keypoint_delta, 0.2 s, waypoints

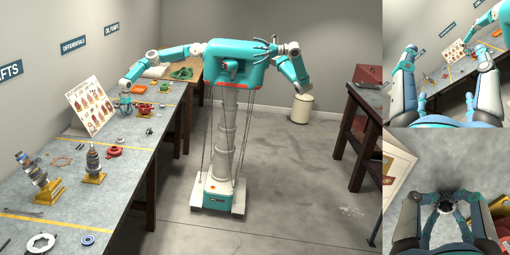R -406 938 2143, 0 100 0, 98 0 -20, 36, tips 0 -25 121, 24 0 121, 0 25 121, -25 0 121. L 389 391 1866, -98 14 15, 13 -12 98, 126, tips 0 73 123, 73 0 123, 0 -73 123, -73 0 123. Base. Camera 957, 3 43 90, 100 -6 0

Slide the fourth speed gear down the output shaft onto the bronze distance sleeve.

R543401451488494492460502504t500530481i459500469m500459469r542500467 L501499500 B499500500
